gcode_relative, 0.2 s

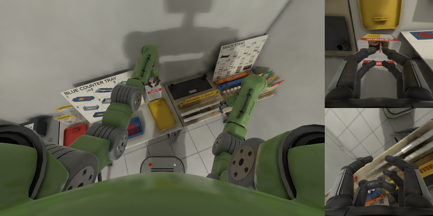R 429 -400 160, 0 1 -100, 26 97 0, 26, tips 18 -21 146, 18 22 146, -18 17 145, -18 22 97. L 648 69 154, 0 0 -100, -34 94 0, 13, tips 19 15 147, 18 -14 147, -18 -14 147, -18 15 147. Base. Head 0 62. Camera 99 -1 813, 47 0 -88, 0 -100 0

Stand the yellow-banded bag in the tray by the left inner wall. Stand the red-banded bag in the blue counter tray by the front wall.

T1 G91 G1 X0.0 Y0.0 Z0.0 A0.0 B0.0 C0.0 S45.4
T1 M100 (thumb) -0.5 -9.2 1.8
T1 M100 (index) 0.0 22.5 0.3
T1 M100 (middle) -1.0 23.7 2.6
T1 M100 (ring) 0.0 -13.1 24.1
T2 G91 G1 X-14.0 Y-2.9 Z1.1 A0.0 B0.0 C0.0 S15.9
T2 M100 (thumb) 0.0 1.6 0.0
T2 M100 (index) 0.0 -3.7 0.0
T2 M100 (middle) 0.0 -1.9 0.0
T2 M100 (ring) 0.0 1.6 0.0
